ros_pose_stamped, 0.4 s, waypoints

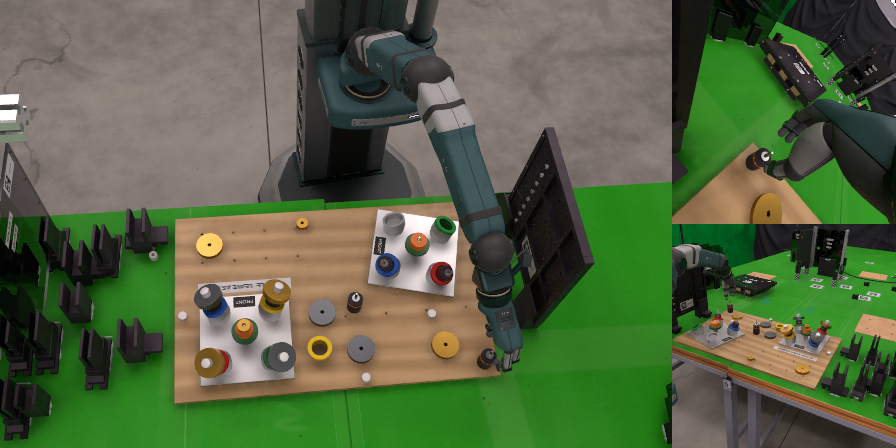R 793 80 110, 2 0 -100, 100 9 2, 43, tips 15 17 124, 21 76 125, 4 76 125. Base. Camera 1157 -405 1448, -46 15 -88, 22 97 6
pose: {position: {x: 0.7925, y: 0.0797, z: 0.1095}, orientation: {x: 0.676, y: 0.737, z: 0.006, w: 0.005}}
gripper: {position: 0.0435}
thumb: {thumb_x: 0.0153, thumb_y: 0.0174, thumb_z: 0.1244}
index: {index_x: 0.0212, index_y: 0.0759, index_z: 0.1252}
middle: {middle_x: 0.0040, middle_y: 0.0760, middle_z: 0.1253}
base: {forward: 0.0000, left: 0.0000, turn_left: 0.000}

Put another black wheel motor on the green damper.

pose: {position: {x: 0.7912, y: 0.0792, z: 0.0551}, orientation: {x: 0.676, y: 0.737, z: 0.006, w: 0.007}}
gripper: {position: 0.0432}
thumb: {thumb_x: 0.0154, thumb_y: 0.0172, thumb_z: 0.1244}
middle: {middle_x: 0.0040, middle_y: 0.0761, middle_z: 0.1253}
